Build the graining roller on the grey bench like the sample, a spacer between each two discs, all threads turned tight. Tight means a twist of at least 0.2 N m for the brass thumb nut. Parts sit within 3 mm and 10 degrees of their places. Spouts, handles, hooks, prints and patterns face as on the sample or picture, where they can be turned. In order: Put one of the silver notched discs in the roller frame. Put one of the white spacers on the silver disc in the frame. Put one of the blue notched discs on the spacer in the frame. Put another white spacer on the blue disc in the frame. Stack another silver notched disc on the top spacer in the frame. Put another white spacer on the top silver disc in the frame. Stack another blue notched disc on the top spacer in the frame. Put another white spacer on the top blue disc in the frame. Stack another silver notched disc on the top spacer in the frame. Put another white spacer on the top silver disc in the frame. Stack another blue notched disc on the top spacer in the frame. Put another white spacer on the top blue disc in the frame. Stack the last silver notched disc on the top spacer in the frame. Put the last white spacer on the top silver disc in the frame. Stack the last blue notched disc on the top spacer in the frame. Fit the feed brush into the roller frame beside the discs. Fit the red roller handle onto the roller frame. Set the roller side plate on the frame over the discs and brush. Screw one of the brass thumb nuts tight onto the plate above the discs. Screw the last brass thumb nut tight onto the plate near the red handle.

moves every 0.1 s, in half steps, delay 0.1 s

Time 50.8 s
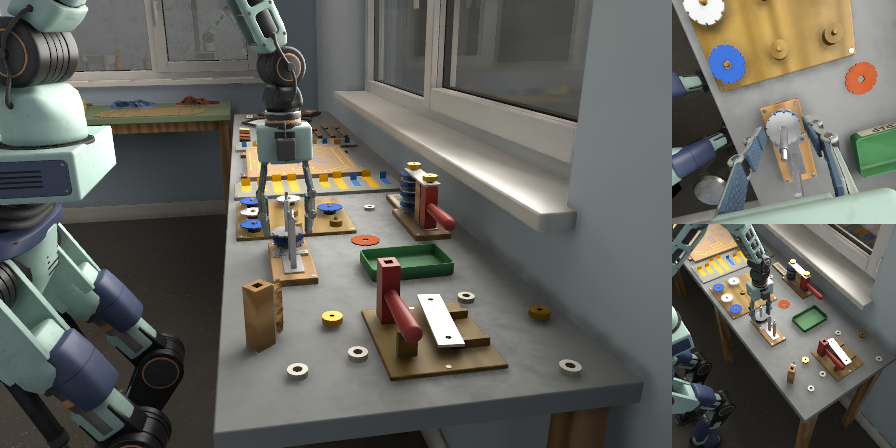C519 R474582492499600500599501517064e434436473

R500440498500500500472
R500416500
R505406509
R515418528
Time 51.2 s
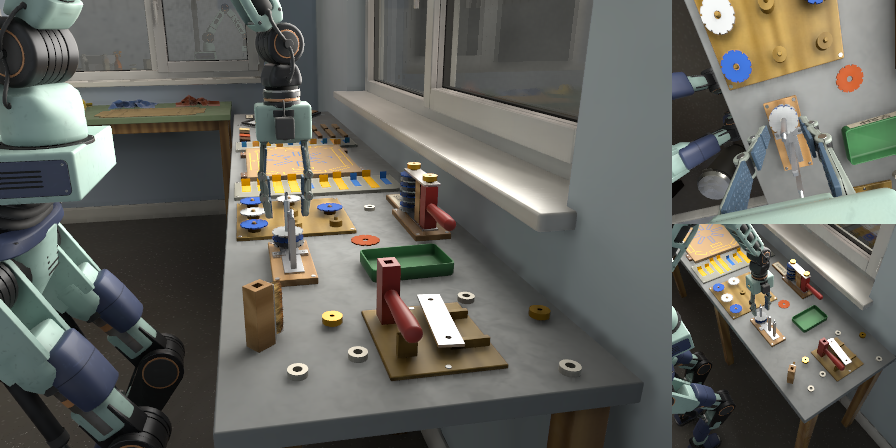C519 R475570491500600499599500517047e426430472

R531442550
R546472574
R555494587
R556504593
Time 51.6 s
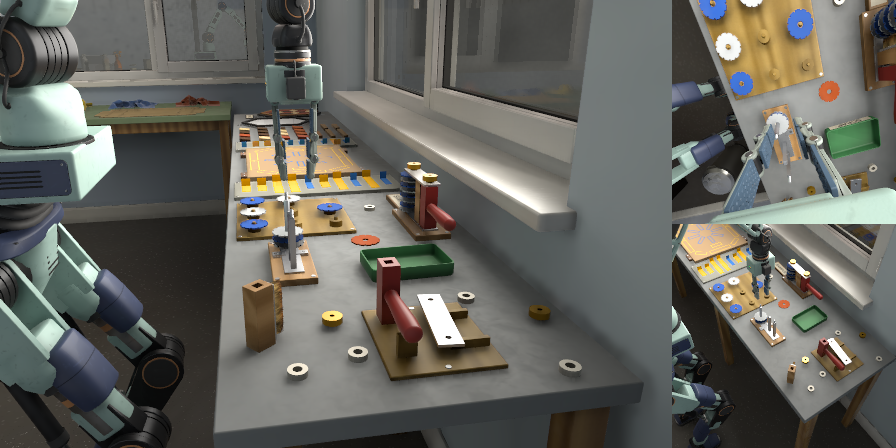C519 R481557501500600499599501517036e422428475

R556506593
R558508595502500498500
R556512591
R556514591
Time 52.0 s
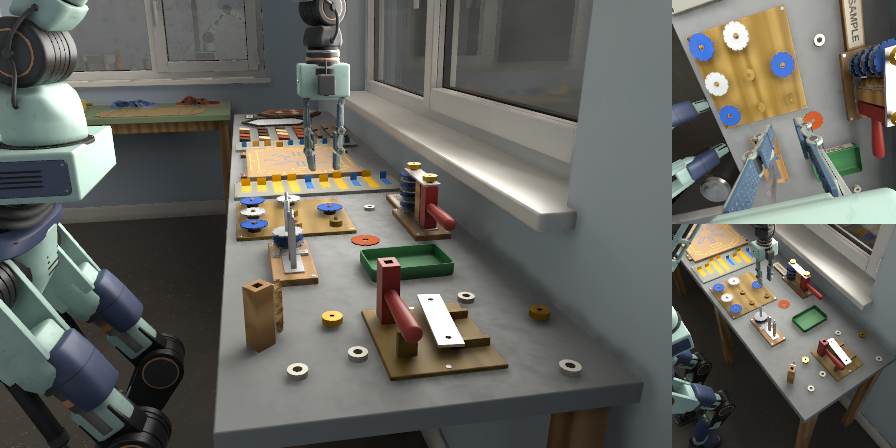C519 R493558521499600499599501517036e434436484

R555520589
R555526589
R553536586
R550546580
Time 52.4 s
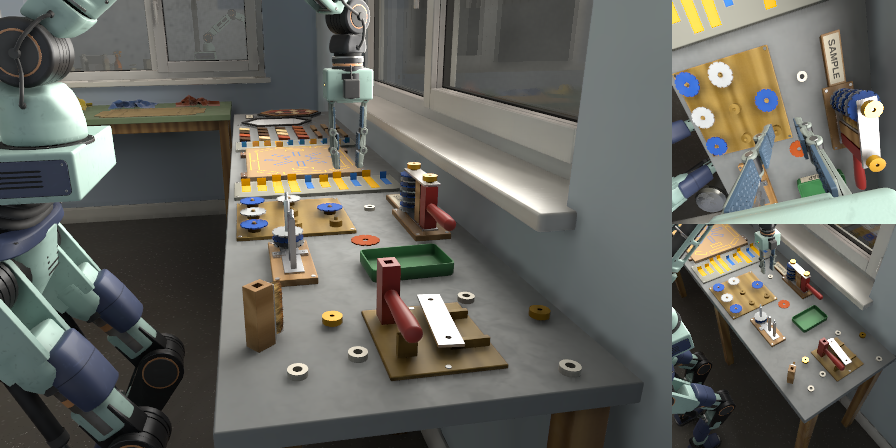C519 R504562538499600500599501517036e445448495

R544558571
R536574558
R526576537
R514562518
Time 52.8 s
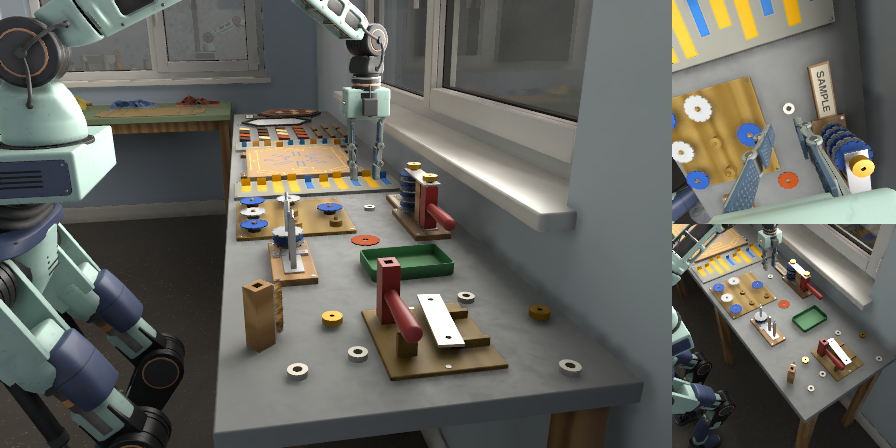C519 R514575557499600499599501517036e454467508

R505542507
R500518500
hold
hold
